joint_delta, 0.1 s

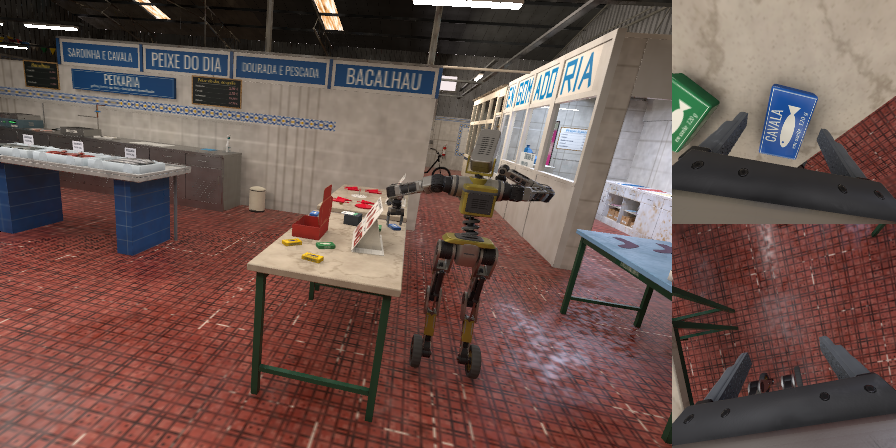R joints 84 55 -61 125 82 -104 66, 410 -209 328, 34 0 -94, 0 -100 -1, 95. L joints 45 61 -58 77 72 -77 42, 445 435 36, -1 0 -100, 50 -87 0, 97. Torso joints 448. Base. Camera -2248 473 711, 95 14 -26, 17 -98 10

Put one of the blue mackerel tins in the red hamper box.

R500501500501500500500500 L501490471478502532496500 B500500500
